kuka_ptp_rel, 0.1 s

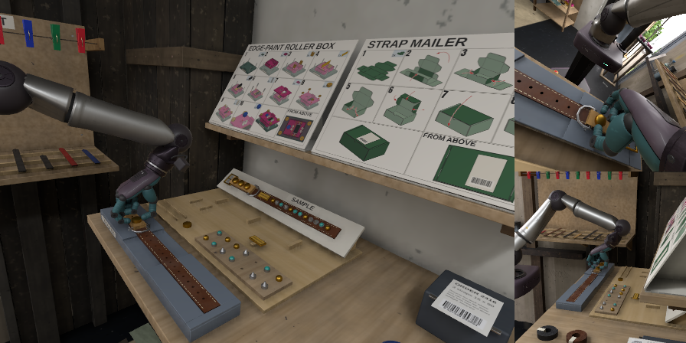R joints -34 45 -46 76 -151 -109 -5, 479 66 34, 1 0 -100, -99 15 -1, 13, tips 18 27 106, 17 67 108, 7 43 73, -10 40 65, -21 38 58. Torso joints 565. Base. Camera 207 -605 402, 69 66 -30, 71 -70 8

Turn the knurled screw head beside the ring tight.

PTP_REL {A1 -0.15, A2 0.10, A3 0.29, A4 -0.33, A5 -1.05, A6 -0.19, A7 -1.32}
GRIP(9.2)
SET_thumb({thumb_x -1.0, thumb_y -5.1, thumb_z 0.0})
